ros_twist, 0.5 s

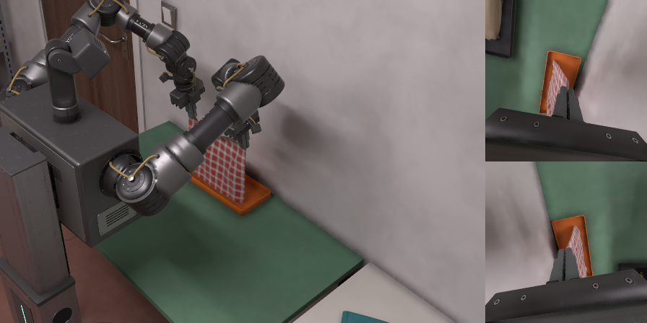R 575 -128 1047, 22 0 -98, -98 1 -22, 2. L 578 114 1043, 22 0 -98, 98 -1 22, 2. Base. Camera -596 -1141 2182, 60 52 -61, 68 -73 5

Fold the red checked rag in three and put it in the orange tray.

right_twist: {linear: {x: 0.096, y: -0.001, z: -0.085}, angular: {x: 0.01, y: 0.02, z: 0.00}}
right_gripper: {position: 0.000}
left_twist: {linear: {x: 0.097, y: -0.002, z: -0.088}, angular: {x: 0.01, y: 0.02, z: 0.00}}
left_gripper: {position: 0.000}
cmd_vel: {linear: {x: 0.000, y: 0.000}, angular: {z: 0.000}}
